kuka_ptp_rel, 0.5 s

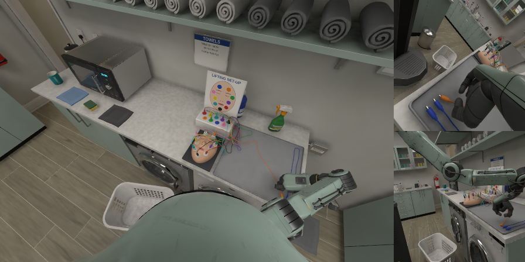R joints 59 37 50 27 -109 -140, 418 -419 59, 12 -7 -99, 14 99 -5, 5, tips 22 39 129, 24 74 130, 8 53 89, -13 48 80. Torso joints 839. Base. Camera 104 7 912, 60 7 -80, 11 -99 0

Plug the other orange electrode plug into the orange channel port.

PTP_REL {A1 0.11, A2 0.70, A3 -1.80, A4 -0.30, A5 0.82, A6 -0.30}
GRIP(4.3)
